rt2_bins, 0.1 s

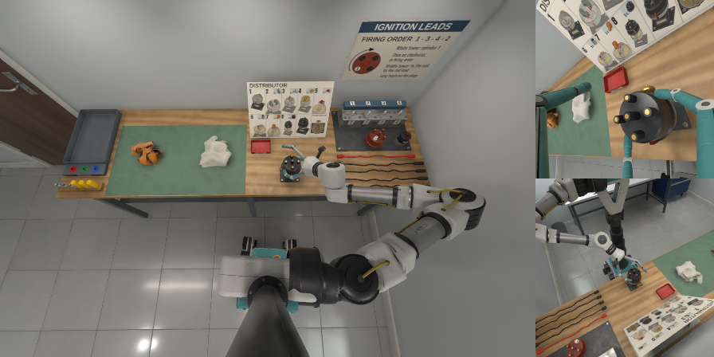R 515 -73 962, 53 49 -70, -51 -47 -72, 111, tips 0 -68 200, 46 35 199, -49 35 200. Base. Camera 41 -3 1923, 36 3 -93, 6 -100 0

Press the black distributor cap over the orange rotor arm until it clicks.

0 131 129 143 128 128 128 108 128 128 128 129 130 128 127 129 128 128 128 128
